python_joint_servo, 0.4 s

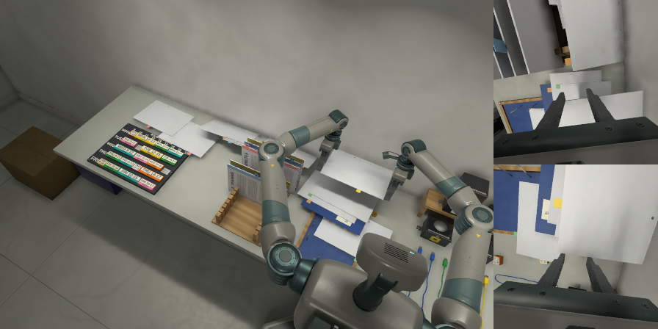R joints 95 6 -94 59 102 -94 -36, 699 -6 165, -14 -1 -99, 99 -2 -14, 54. L joints 92 36 -86 70 -87 102 -57, 704 314 167, -14 2 -99, 99 -1 -14, 54. Torso joints 649. Base. Camera -357 149 1387, 56 30 -77, 49 -87 2
right.servo_j([1.666, 0.111, -1.643, 1.036, 1.784, -1.649, -0.629])
right.gripper.move(0.054)
left.servo_j([1.602, 0.632, -1.506, 1.217, -1.519, 1.777, -0.992])
left.gripper.move(0.054)
torso.move(0.649)
base.move(0.000, 0.000, 0.000)

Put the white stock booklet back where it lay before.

right.servo_j([1.671, 0.165, -1.645, 1.092, 1.799, -1.622, -0.623])
left.servo_j([1.599, 0.595, -1.493, 1.226, -1.496, 1.766, -0.942])
